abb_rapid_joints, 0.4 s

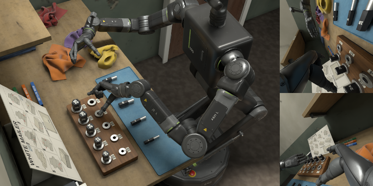R joints 24 41 -1 87 -65 61 -172, 521 -257 146, -5 97 -23, 99 9 14, 96, tips 15 -12 123, 21 106 124, 4 106 125, -13 107 122, -28 104 102. L joints 59 28 -60 111 26 -57 -30, 565 12 130, 84 9 -54, -11 99 0, 72, tips 15 12 123, 15 -106 124, 6 -43 75, -10 -40 66, -21 -39 60. Torso joints 241. Base. Camera 752 881 1227, -27 -59 -76, -92 38 3
T_ROB_R: MoveAbsJ [24.3,41.4,-1.3,87.1,-65.0,60.7,-172.4], vmax, fine, tool0;
T_ROB_R: g_MoveTo 96.0;
T_ROB_R: Set_thumb [15.0,-12.0,123.1];
T_ROB_R: Set_index [21.1,105.7,124.2];
T_ROB_R: Set_middle [4.0,106.3,125.3];
T_ROB_R: Set_ring [-12.5,106.7,121.6];
T_ROB_R: Set_little [-28.2,104.4,102.2];
T_ROB_L: MoveAbsJ [59.0,28.2,-59.5,111.4,25.8,-56.5,-30.1], vmax, fine, tool0;
T_ROB_L: g_MoveTo 71.6;
T_ROB_L: Set_thumb [15.0,12.0,123.0];
T_ROB_L: Set_index [15.3,-105.8,123.6];
T_ROB_L: Set_middle [5.9,-43.5,75.4];
T_ROB_L: Set_ring [-9.9,-40.3,65.9];
T_ROB_L: Set_little [-21.4,-39.0,59.7];
Set_torso [241.3];
Set_base [0.0,0.0,0.0];

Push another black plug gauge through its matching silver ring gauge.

T_ROB_L: MoveAbsJ [62.1,26.9,-58.3,111.4,37.4,-64.1,-28.3], vmax, fine, tool0;
T_ROB_L: g_MoveTo 45.1;
T_ROB_L: Set_thumb [15.2,-8.2,118.4];
T_ROB_L: Set_index [15.4,-87.4,120.9];
T_ROB_L: Set_middle [5.8,-43.1,75.0];
T_ROB_L: Set_ring [-9.8,-40.2,65.0];
T_ROB_L: Set_little [-21.3,-39.3,59.4];
Set_base [0.0,-0.1,0.0];
